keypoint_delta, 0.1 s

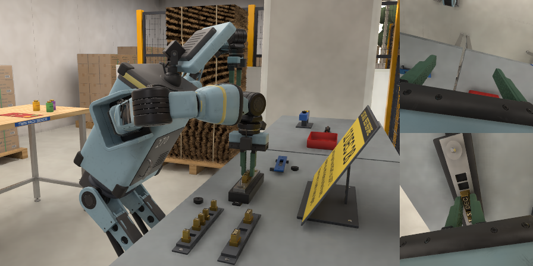R 149 331 1062, 1 100 -1, 93 -1 -36, 15. L 160 104 1652, 0 100 0, 35 0 94, 110. Base. Camera 393, 0 20 98, 100 -1 0

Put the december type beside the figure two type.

R500502500488499505512499495 L500500500 B500500500
